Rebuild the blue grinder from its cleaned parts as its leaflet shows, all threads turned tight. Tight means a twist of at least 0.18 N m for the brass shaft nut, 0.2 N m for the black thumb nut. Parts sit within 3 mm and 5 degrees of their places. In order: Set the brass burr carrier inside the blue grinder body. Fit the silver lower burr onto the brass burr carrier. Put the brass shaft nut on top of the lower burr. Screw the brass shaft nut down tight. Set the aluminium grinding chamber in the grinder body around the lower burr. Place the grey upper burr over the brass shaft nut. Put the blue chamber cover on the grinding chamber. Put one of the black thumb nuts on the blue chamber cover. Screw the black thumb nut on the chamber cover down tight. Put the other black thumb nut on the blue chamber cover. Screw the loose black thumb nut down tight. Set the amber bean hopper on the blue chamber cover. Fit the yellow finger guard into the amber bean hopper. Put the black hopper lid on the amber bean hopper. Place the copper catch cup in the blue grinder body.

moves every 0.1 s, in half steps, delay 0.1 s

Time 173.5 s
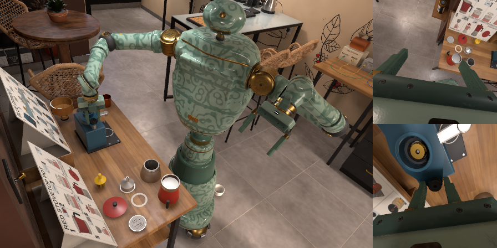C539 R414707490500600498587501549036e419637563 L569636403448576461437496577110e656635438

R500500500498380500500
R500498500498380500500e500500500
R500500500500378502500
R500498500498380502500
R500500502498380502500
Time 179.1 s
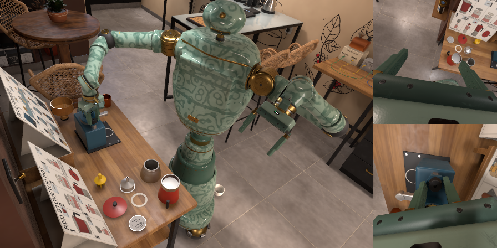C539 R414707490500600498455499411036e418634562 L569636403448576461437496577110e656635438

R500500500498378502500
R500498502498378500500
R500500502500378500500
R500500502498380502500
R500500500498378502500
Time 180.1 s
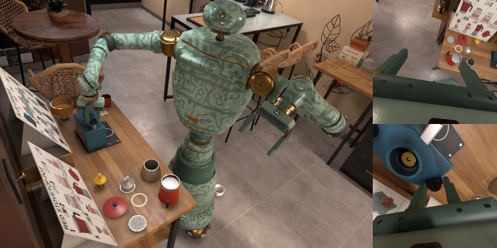C539 R414707490501600498598500519036e419637563 L569636403448576461437496577110e656635438

R500498500498378502500
R500498500498380502500
R500500500500378502500
R500500502500380500500
R500500500498380500500
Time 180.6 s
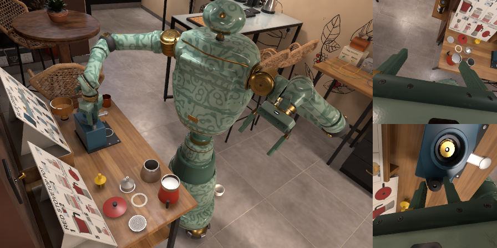C539 R414707490500600498526502597036e419638563 L569636403448576461437496577110e656635438

R500500502498378502500
R500498500498378502500
R500498500498378500500
R500500500500380500500e500500500
R500500502498380502500
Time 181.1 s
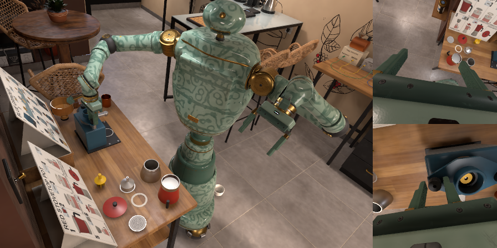C539 R414707490501600498425502566036e419640563 L569636403448576461437496577110e656635438

R500500500498414502500
R500500500500462500500
hold
hold
R500498502500502500464
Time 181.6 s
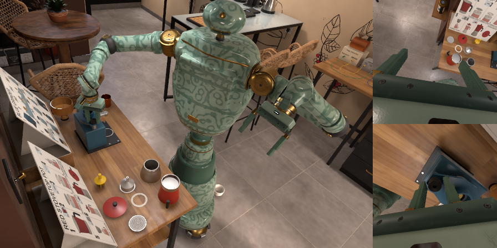C539 R414707490501600498401501510036e419640563 L569636403448576461437496577110e656635438

hold
hold
hold
hold
R500498502500532500500
R500498502500576500500
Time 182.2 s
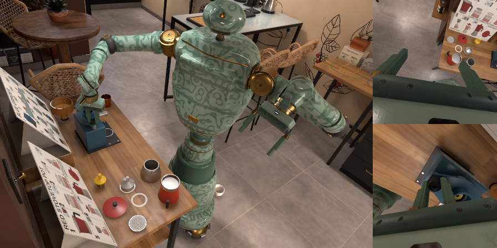C539 R414707490501600498401501513025e419640563 L569636403448576461437496577110e656635438

R500500502500604500500
R500500502502612500500
R500500502502612498500
R500500502502612498500
R500500502502612498500
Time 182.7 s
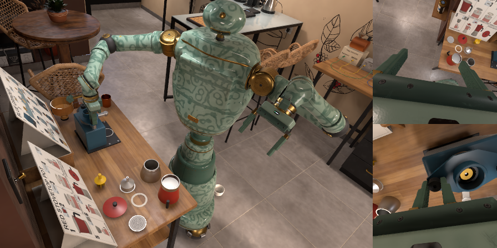C539 R414707490500600498453502589025e419639563 L569636403448576461437496577110e656635438

R500500502502612498500
R500500502502612500500e498488498
R500500502502612500500
R500500502502612498500
R500500502502610498500
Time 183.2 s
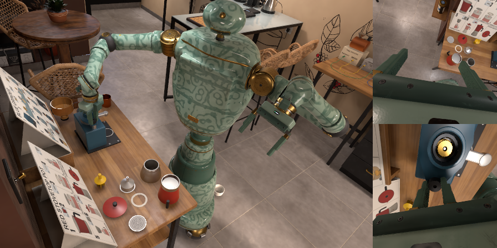C539 R414707490500600498552502585025e419637563 L569636403448576461437496577110e656635438

R500500500502610498500
R500500500502610500500
R500500500502612498500
R500500500502612498500
R500500500502612498500
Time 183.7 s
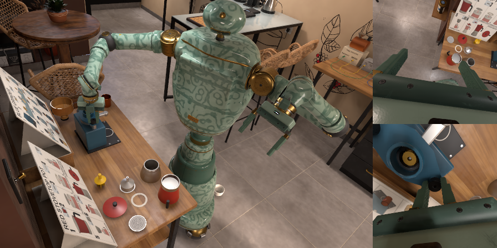C539 R414707490500600498600500501025e419637563 L569636403448576461437496577110e656635438

R500500500502612498500
R500500500500612498500e498486498
R500500500500612498500
R500500500500602498500
R500500502500590498500
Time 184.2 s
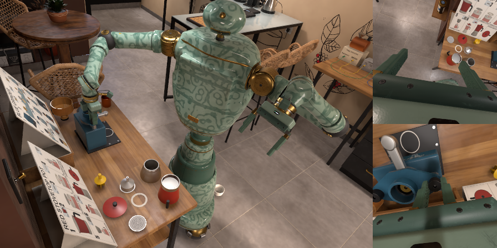C539 R414707490500600498553499415025e418634562 L569636403448576461437496577110e656635438

R500500502500574498500
R500500502500558498500
R500500500500536500500
R500500500500516500500
hold
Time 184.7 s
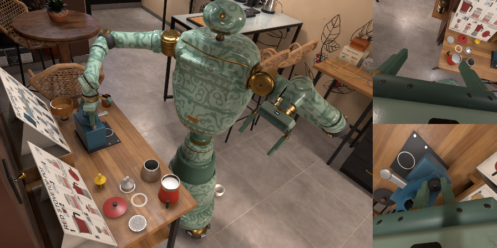C539 R414707490500600498505498400025e418634562 L569636403448576461437496577110e656635438

hold
R500500500500516500500
R500500500500532500500
R500500500500540500500
R500500502500538500500
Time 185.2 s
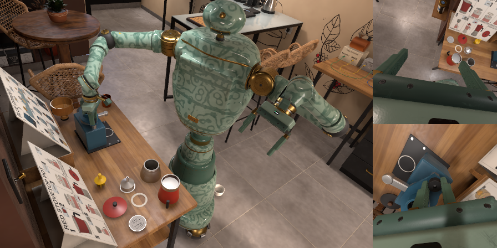C539 R414707490500600498490498400026e418634562 L569636403448576461437496577110e656635438

R500500502500524500500
hold
hold
R500498500500500500515
hold
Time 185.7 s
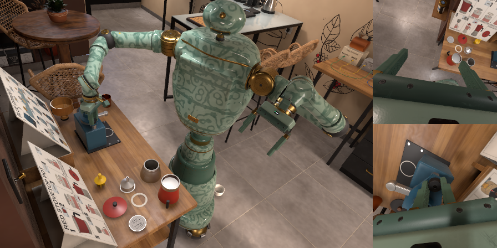C539 R414707490500600498476498403025e418634562 L569636403448576461437496577110e656635438

hold
R500500502
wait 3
R500492500
R500482500
R500466500500496498500
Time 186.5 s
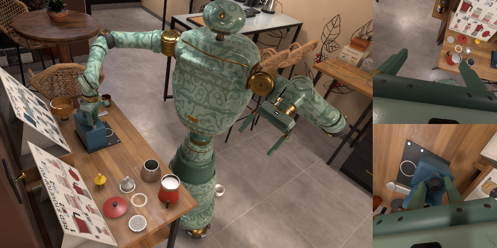C539 R414707490500600498476498403040e418633562 L569636403448576461437496577110e656635438

R500454502499490496500
R494448509499472492500
R486450521498452488500
R475462539501432484500
R464476556504416479490
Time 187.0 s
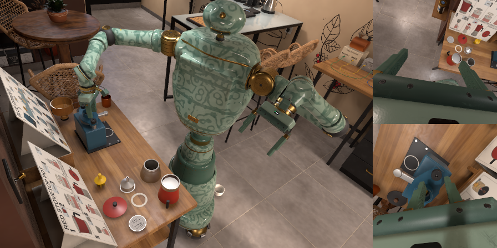C539 R413695492505600498496498400040e418630566 L569636403448576461437496577110e656635438

R454490568506406479500
R447496575510404478500
R444498580515402481500
R442498580517402485500
R440500580521402490500
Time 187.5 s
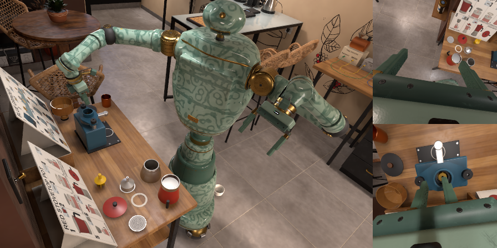C539 R400692510519597517572498431030e419630568 L569636403448576461437496577110e656635438

R436500583523400492500
R434504582524400498500
R431510578525402501500
R430522574523402506500
R432532570522402510500
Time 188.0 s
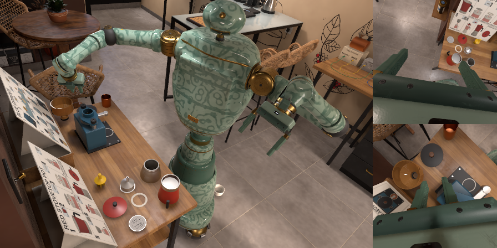C539 R383693531496590544599498513030e419632571 L569636403448576461437496577110e656635438

R431538566521400514500
R430540562518400519500
R433542557512402520500
R439544552508406521500
R450544540506420519500
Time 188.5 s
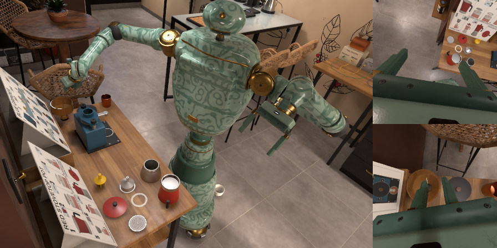C539 R365703548448578534553499585030e425630588 L569636403448576461437496577110e656635438

R466542527503438514500
R482536514500462508500
R493526507499482504500
R500514502498492502500
hold
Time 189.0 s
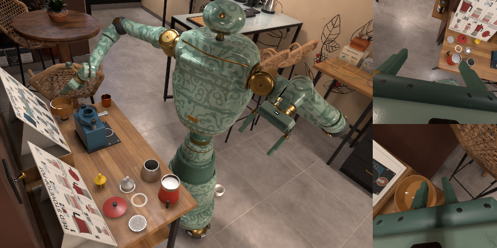C539 R356713554430571507509499600030e429627595 L569636403448576461437496577110e656635438

hold
hold
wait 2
R498500498
hold
hold
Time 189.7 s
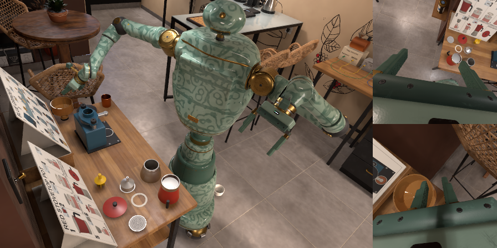C539 R356714554429570506508500600030e429627595 L569636403448576461437496577110e656635438

R500498500
hold
R500500498
R499506494
R496514489
R495524485
R495530485
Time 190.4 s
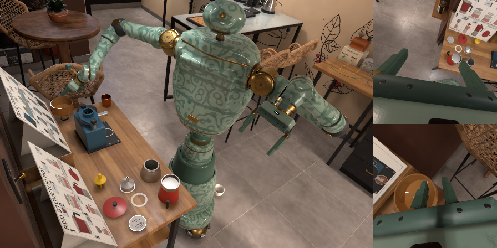C539 R356716553429571506508500600030e428629594 L569636403448576461437496577110e656635438

R498534490
R500534498
R502528500
R502518500
R500508502
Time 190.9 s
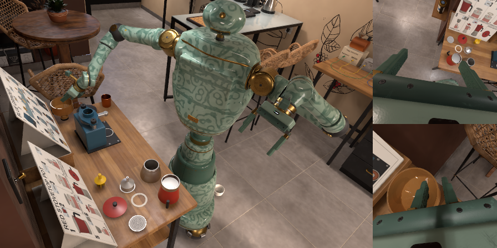C539 R355724551429571506508500600030e426634589 L569636403448576461437496577110e656635438

hold
R500500500
R500500500500500500470
hold
hold
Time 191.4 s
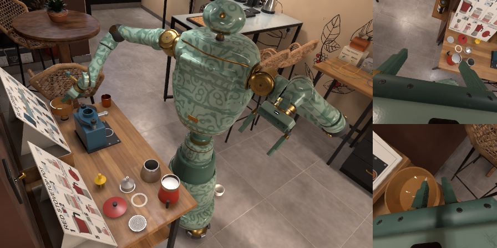C539 R355725551429570506508500600012e426635589 L569636403448576461437496577110e656635438

hold
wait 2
R505492503
R509482506
R514466508
R517452503500498500500
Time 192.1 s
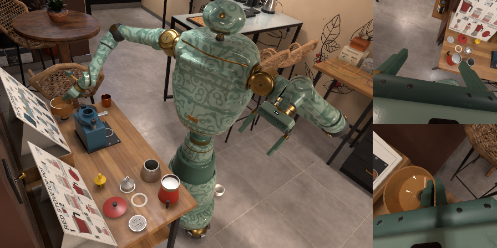C539 R356724551429570506508500600005e426633590 L569636403448576461437496577110e656635438

R520438488500494500500
R521426470500488500500
R519418450500484500500
R519412437498482500500
R518408432498482500500e512488518 Le500502500
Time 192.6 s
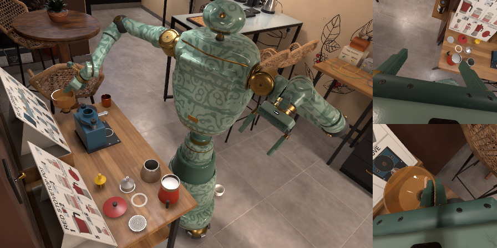C539 R361707546429571501500499600005e430625597 L569636403448576461437496577110e656635438

R519408429500480500500
R517408430500480500500
R520412431498480498500
R528418432498480498500
R539428436500480500500
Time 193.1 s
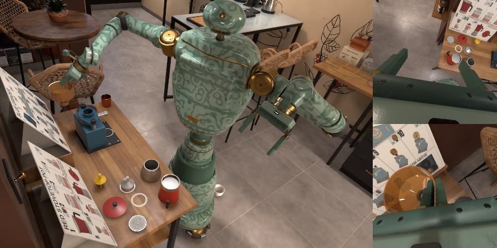C539 R366683528430571488483500598005e432622600 L569636403448576461437496577110e656635438

R558448442500478500500
R576468449498478500500
R592486456498478500500
R597498462500478500500
R584508470500482500500
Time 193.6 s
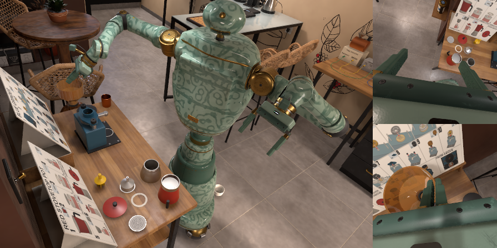C539 R383670514434570474464500593005e432621600 L569636403448576461437496577110e656635438

R565516478500486498500
R540520486500492498500
R519516492
R506508497500498500500
hold
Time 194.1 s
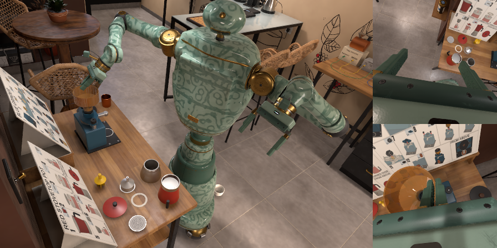C539 R398674509437570467454500589005e431622598 L569636403448576461437496577110e656635438

R500500502
R500500502498500498500
hold
hold
hold
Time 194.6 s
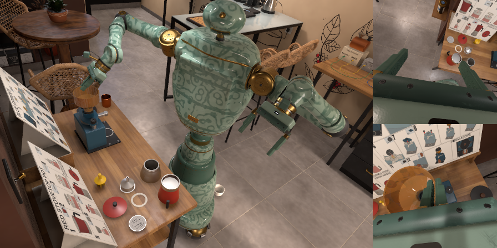C539 R398674509438571467453501588005e431621599 L569636403448576461437496577110e656635438

hold
hold
R502500502
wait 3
R497500507
R492502512
R489506518
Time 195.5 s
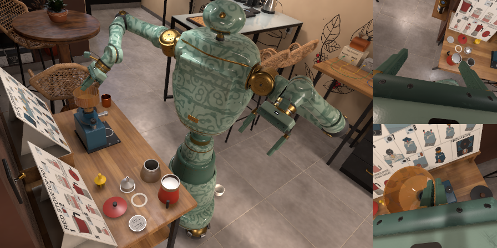C539 R398674509438571467453501588005e432621599 L569636403448576461437496577110e656635438

R486508523
R489512518
R494514511
R499512504
R500508502
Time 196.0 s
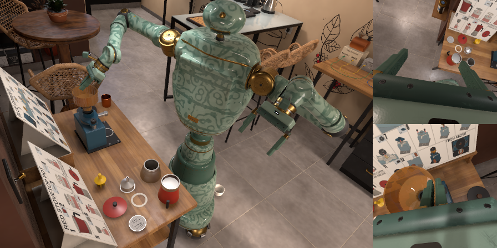C539 R395677514438571467453501588005e434619602 L569636403448576461437496577110e656635438

R502504500
hold
hold
hold
R500506500
R500512500
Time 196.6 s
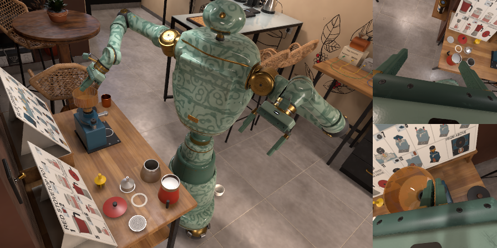C539 R395679514438571467453501588005e434619602 L569636403448576461437496577110e656635438

R500518500
R500518502
R500514502
R502508502
hold
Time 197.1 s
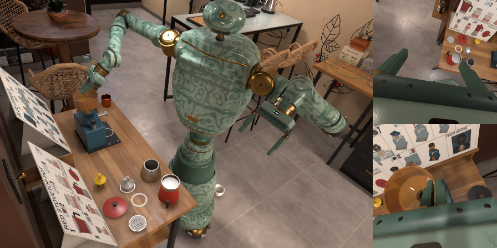C539 R395683514438571467453501588005e433620601 L569636403448576461437496577110e656635438

hold
hold
R500502500502500500517
hold
R500500500500500500500
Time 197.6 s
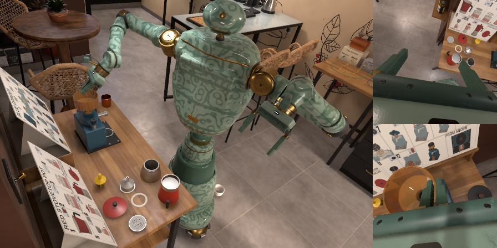C539 R395683514437571467453500589020e433620601 L569636403448576461437496577110e656635438

hold
hold
hold
R500492500
R500482500
R500468500e506502509
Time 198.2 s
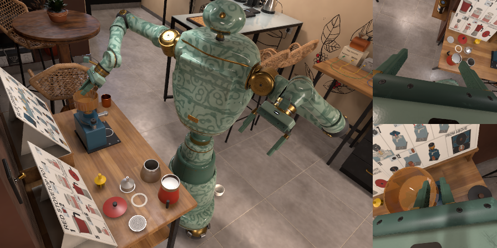C539 R395682514437570467453500588022e433620601 L569636403448576461437496577110e656635438

R502456498
R507450484500498500500
R514454467502494498500
R524460441502490498500
R534468420501486496512
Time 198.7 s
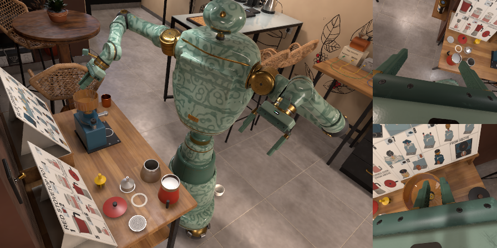C539 R397671509439571465451500587022e433621601 L569636403448576461437496577110e656635438

R540480409503486495500
R541494405503484495500
R542516407504484497500
R541538413502484498500
R539558417501484496500
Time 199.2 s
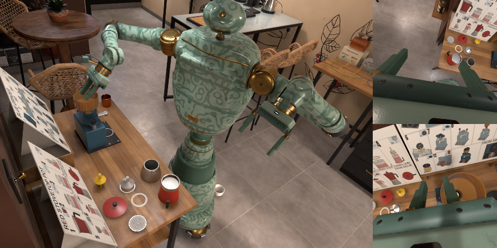C539 R408670485447574460439500580034e422628581 L569636403448576461437496577110e656635438

R538568420503484495500
R536572420504484497500
R536574422502484498500
R538572422502484498500
R538572422504484497500
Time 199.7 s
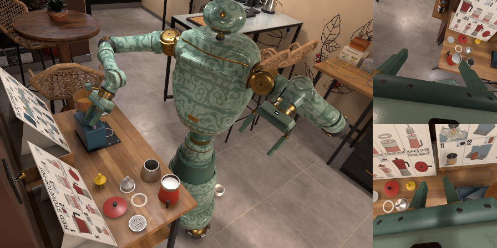C539 R418688463455577455429500570034e419640559 L569636403448576461437496577110e656635438

R536574422504484497500
R536574422501484496500
R537574424501484496500
R535572426502484498500
R529570438502486500500
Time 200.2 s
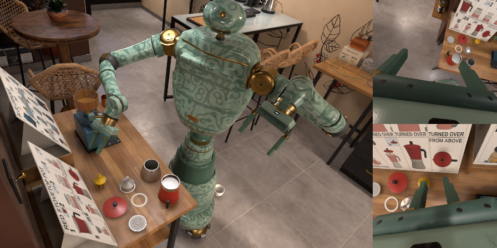C539 R428708442465580452419500559034e424652539 L569636403448576461437496577110e656635438

R523566451502490500500
R515552471500494500500
R506536487498496500500
R502518498
hold
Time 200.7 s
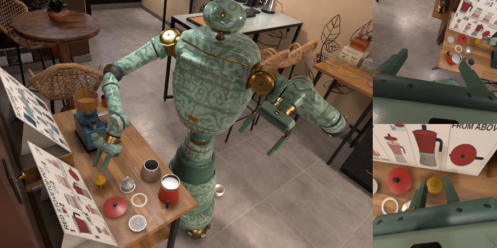C539 R433721432468581451416499554034e431659528 L569636403448576461437496577110e656635438

R498500500
hold
hold
R501504496
R504512489500500498500
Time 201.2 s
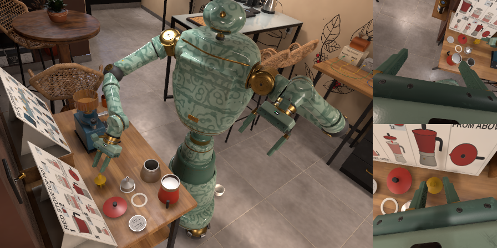C539 R433722432468581450416500554034e431660528 L569636403448576461437496577110e656635438

R505520485
R505524485
R502528491
R502530500
R500524502
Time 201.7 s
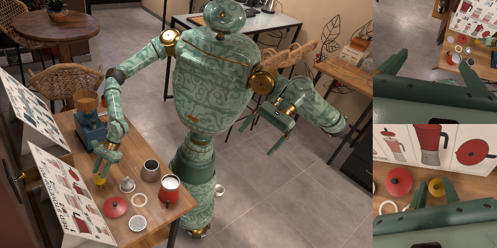C539 R434728429469581450416500554034e434662525 L569636403448576461437496577110e656635438

R500516502
R500508500
hold
hold
R500500502500500500466
